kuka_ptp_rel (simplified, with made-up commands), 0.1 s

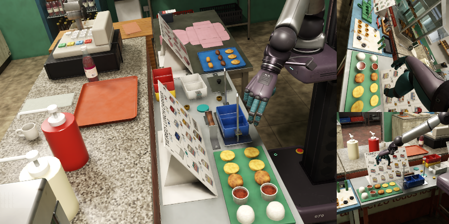R joints -62 29 -9 93 -18 19 14, 422 471 277, 19 -6 -98, 59 81 6, 69, tips 14 5 124, 24 89 125, 6 89 125, -10 40 66, -22 39 60. Torso joints 755. Base. Camera 688 1254 872, 1 -83 -56, -99 7 -13

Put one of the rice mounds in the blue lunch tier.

PTP_REL {A1 -1.83, A2 3.77, A3 -1.28, A4 -4.33, A5 0.50, A6 2.01, A7 3.42}
GRIP(68.5)
